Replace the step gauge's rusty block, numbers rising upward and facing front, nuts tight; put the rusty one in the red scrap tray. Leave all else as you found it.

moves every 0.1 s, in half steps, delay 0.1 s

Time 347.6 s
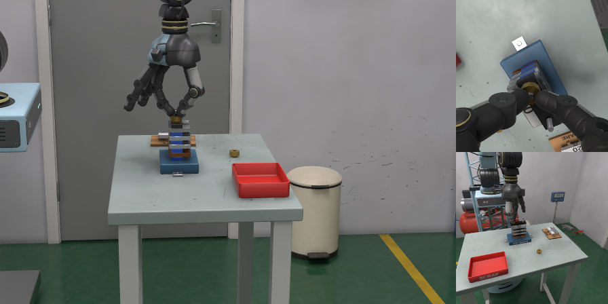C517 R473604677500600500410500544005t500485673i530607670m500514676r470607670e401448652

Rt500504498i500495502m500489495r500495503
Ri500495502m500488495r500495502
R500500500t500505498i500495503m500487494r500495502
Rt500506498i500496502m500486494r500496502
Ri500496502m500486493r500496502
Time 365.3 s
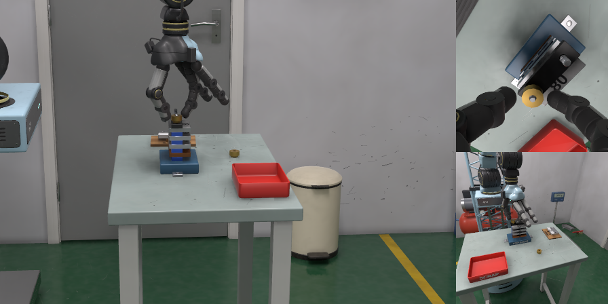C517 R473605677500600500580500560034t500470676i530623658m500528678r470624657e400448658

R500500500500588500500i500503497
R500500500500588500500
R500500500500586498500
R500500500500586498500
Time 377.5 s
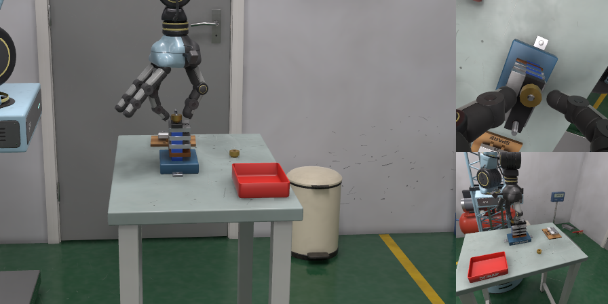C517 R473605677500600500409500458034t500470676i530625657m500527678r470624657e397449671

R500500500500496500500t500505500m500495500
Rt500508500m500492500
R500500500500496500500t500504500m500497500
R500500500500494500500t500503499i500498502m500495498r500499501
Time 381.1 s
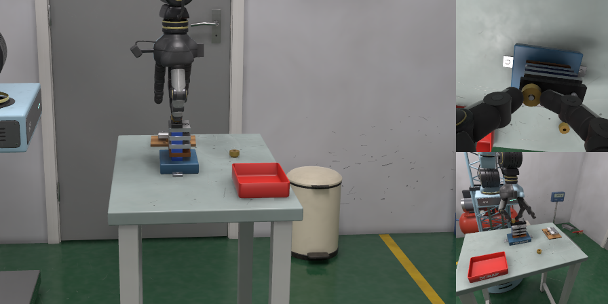C517 R473604677500600500475500597018t500478675i530610668m500519677r470610668e401448653

R498502500498412500500
R500504498498412500500
R500504498500412500500
R500504498500412502500
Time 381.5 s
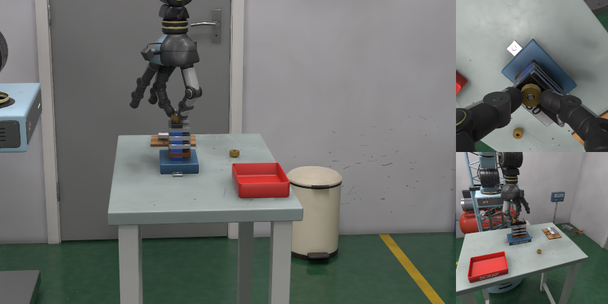C517 R473604677500600500421501561018t500477675i530610668m500519677r470611667e401448652

R500504500500412502500
R500504500500416500500
R500504500500446500500
hold
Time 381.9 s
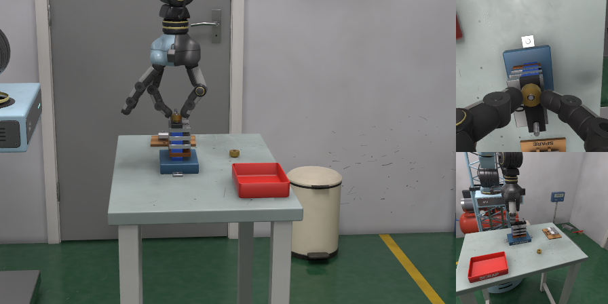C517 R473604677500600500400500502018t500477675i530610668m500519677r470611667e402448650

hold
hold
R500500500500500500500
hold
Rt500504499i500501499m500494498
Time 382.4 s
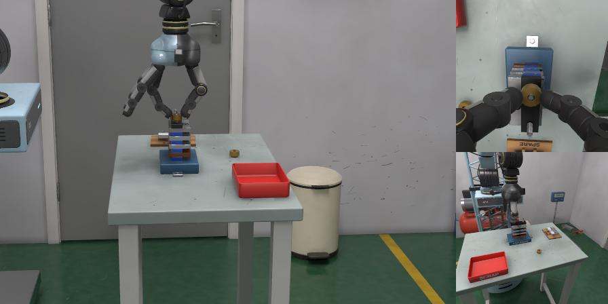C517 R473604677500600500400500493018t500477675i530610668m500519677r470611667e402448649

hold
R500500500500500500500
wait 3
R500504500500504500500t500503499m500496499
R500506500500508500500t500501500m500499500
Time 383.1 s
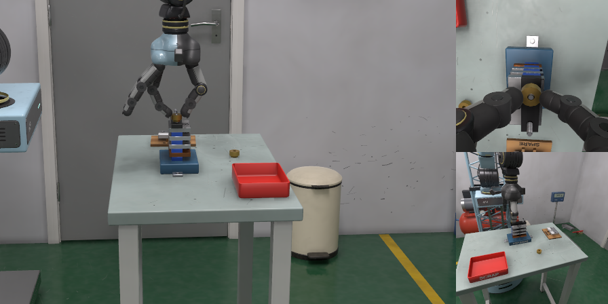C517 R473604677500600500400500493018t500478675i530611667m500519677r470611667e402448649

R500506500500522500500t500499500m500501500
R500504500500538500500
R498502500500560500500t500498500m500501500
R498500500500578500500
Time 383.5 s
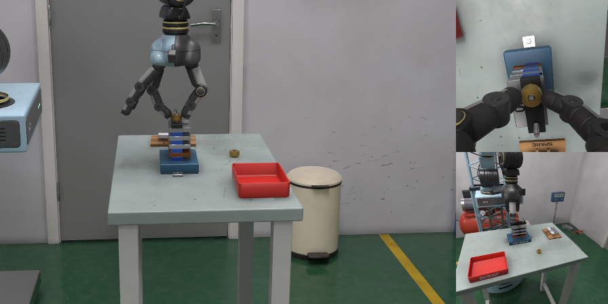C517 R473605677500600500401500514021t500476676i530611667m500521677r470611667e402448650

R500500500500588500500t500497500m500503500
R500500500500588500500t500495500i500505497m500506500r500505497
R500500500502588500500t500494500i500509494m500507500r500509493
R498498500502590500500t500496500i500510492m500504500r500511492
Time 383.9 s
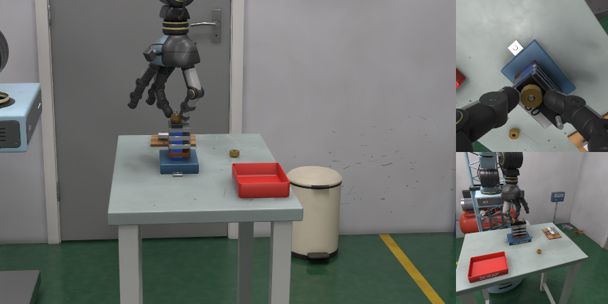C517 R473605677500600500428500569029t500473676i530614666m500525678r470613666e402448652

R500500500500590500500t500499500i500508494r500509493
R500500500500588500500
R500500500500588500500i500503497
R500500500500588500500i500501499r500501499
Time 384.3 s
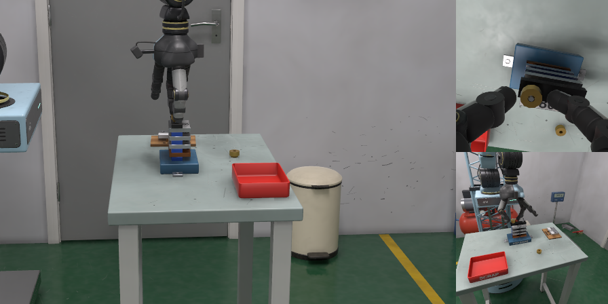C517 R473605677500600500486500599034t500470676i530624658m500527678r470623658e401448654

R500500500500588500500i500501499r500501499
R500500500500588500500
R500500500500590500500
R500500500500590500500
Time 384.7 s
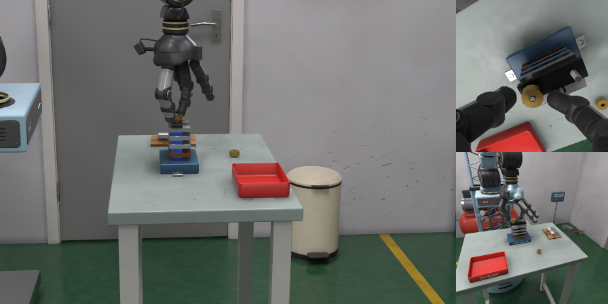C517 R473605677500600500549500587034t500470676i530625657m500527678r470624657e400448655

R500500500500588500500
R500500500500588500500
R500500500500588500500
R500500500500588500500
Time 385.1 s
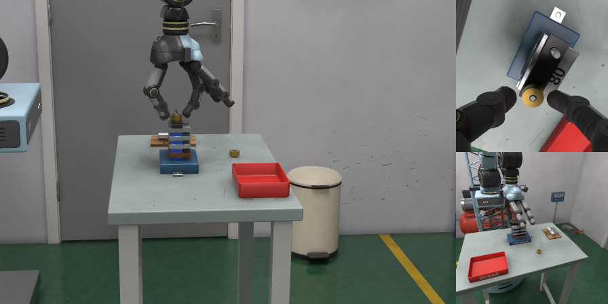C517 R473605677500600500592500540034t500470676i530625657m500527678r470624657e400448657

R500500500500588500500
R500500500500588500500
R500500500500588500500
R500500500500590498500
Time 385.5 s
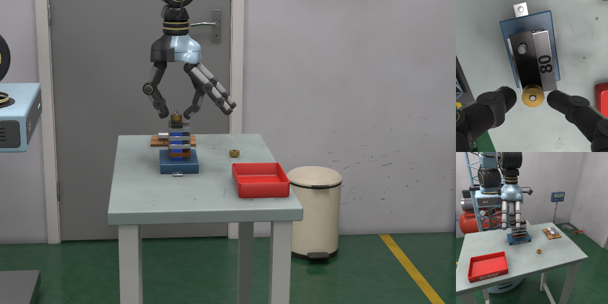C517 R473605677500600500597500476034t500470676i530625657m500527678r470624657e400448659

R500500500500590498500
R500500500500588500500
R500500500500588500500e496502520
R500500500500588500500
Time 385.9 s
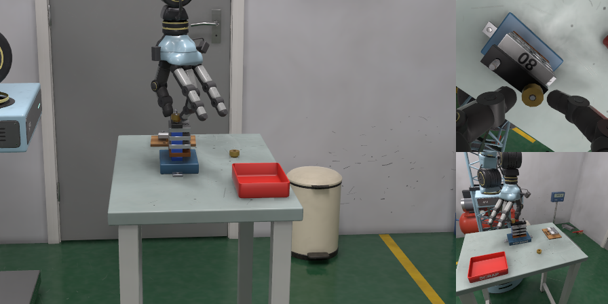C517 R473605677500600500562500422034t500470676i530625657m500527678r470624657e399448661

R498500500500588500500
R500500498500588500500
R500500498500588500500
R500500500500588500500
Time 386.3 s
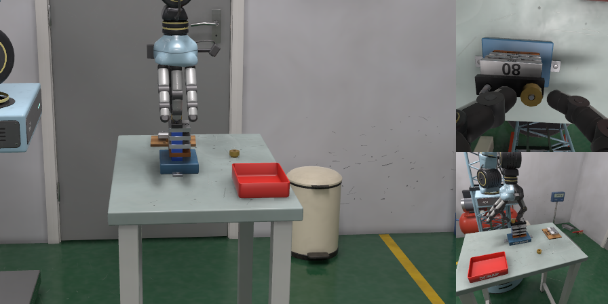C517 R473605677500600500502500400034t500470676i530625657m500527678r470624657e398448664

R500502500500590500500
R500502500500590500500
R500502500500590500500
R500500500500590500500
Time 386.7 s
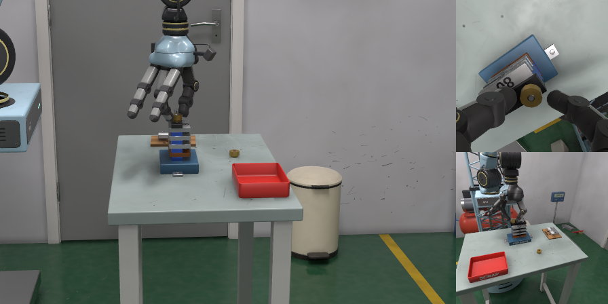C517 R473605677500600500440500420034t500470676i530625657m500527678r470624657e397449667

R500502500500584500500
R500502502500554500500
R500500500500520500500
hold
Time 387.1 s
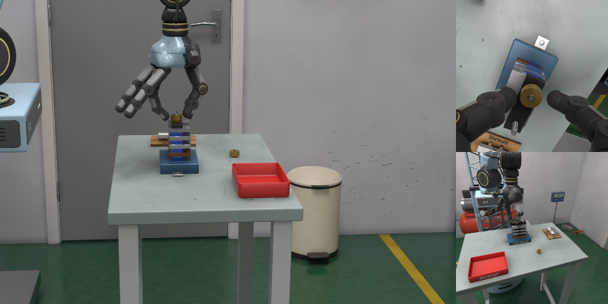C517 R473605677500600500409500458034t500470676i530625657m500527678r470624657e397449671

hold
Rt500502500
R500500500500498500500t500505500m500496500
R500500498500496500500t500508500m500492500
R500500498500496500500t500505500m500490500
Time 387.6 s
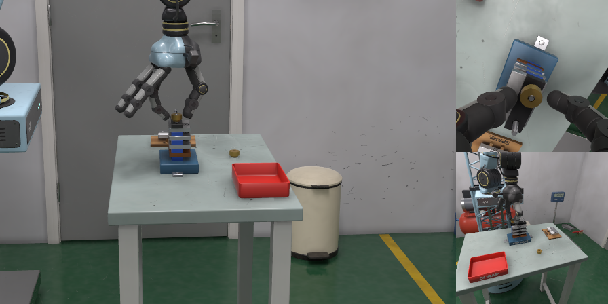C517 R473605677500600500410500457032t500472676i530625657m500527678r470624657e397449671

R500500500500494500500t500505500m500496500
R498500500500490500500t500501500m500501500
R500500500500480500500t500505498i500498502m500495498r500498502
R500500500500468500500t500509497i500493506m500488496r500493506
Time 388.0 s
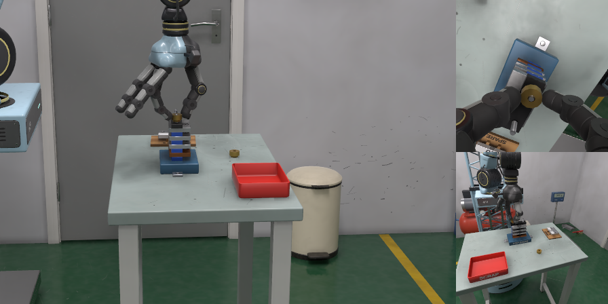C517 R473605677500600500412500453023t500475676i530625657m500522678r470624657e397449670

R498500500500444500500t500511496m500484494
R498498500500420500500i500492506r500492506
R500498500500410500500t500511497i500492506r500492506
R500498500500410500500i500492506m500486495r500492506
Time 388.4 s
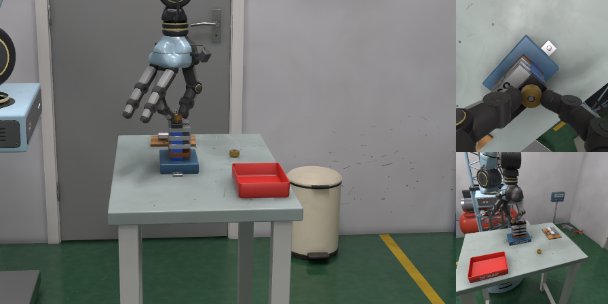C517 R473605677500600500436500423019t500477676i530618663m500519677r470618663e397449668

R500498500500412500500i500492505r500492505
R498498500500412500500i500492505r500492505
R498498500500410500500t500510496i500492505r500492505
R498500500500410500500i500492505r500492505
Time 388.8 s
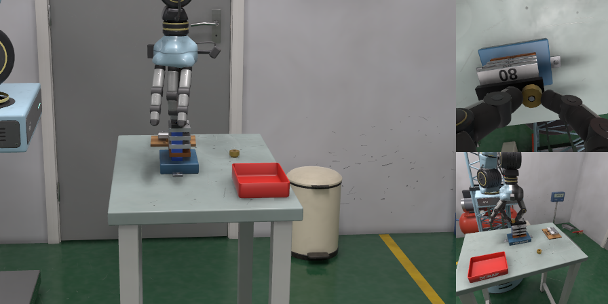C517 R473605677500600500497500400019t500478676i530608669m500520677r470608669e398449665

R500500500500412500500i500492505m500485494r500492504
R498498500500412500500
R498498500500410500500
R498500500500410500500t500509497i500499500r500496502
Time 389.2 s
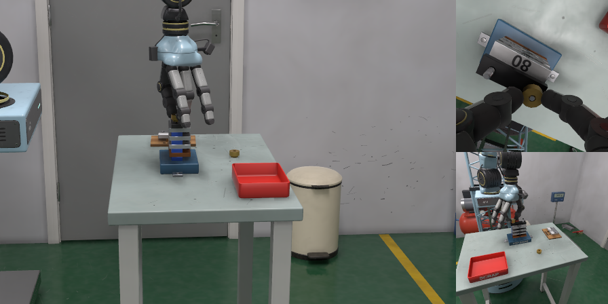C517 R473605677500600500558500419019t500478675i530600675m500520678r470599675e399448662

R500500500500412500500
R498498500500412500500
R498498500500412500500i500498501m500484494
R498500500500412500500
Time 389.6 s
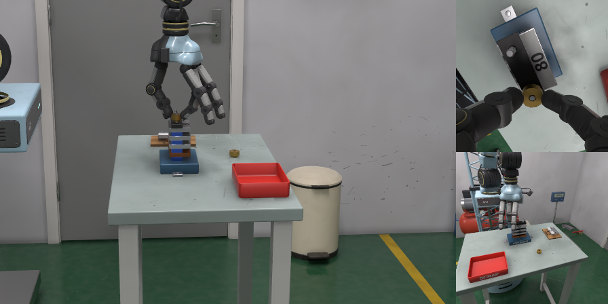C517 R473605677500600500596500471019t500478675i530598675m500520678r470595676e399448660

R498500500500412500500
R498498500500410500500
R498498502500410500500
R498500502498412500500
